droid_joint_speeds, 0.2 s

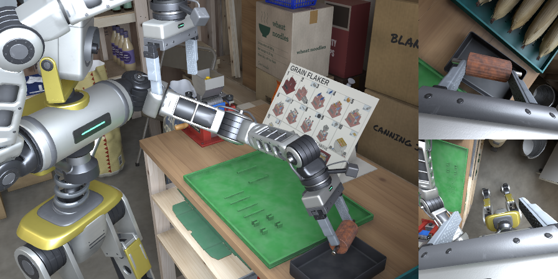R joints 157 -4 -119 60 -19 104 -125, 340 39 506, 0 0 -100, 0 -100 0, 110. L joints 64 26 -51 69 -137 78 29, 656 206 125, 50 -1 -87, -3 -100 0, 78. Torso joints 445. Base. Camera 862 -626 817, -49 73 -48, 84 54 -5

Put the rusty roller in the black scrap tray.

[0.00, 0.00, 0.00, 0.00, 0.00, 0.00, 0.00, 0.00, -0.04, 0.00, -0.01, -0.01, -0.02, -0.05, 0.00, 0.39, 0.000, 0.000, 0.000, 0.00]
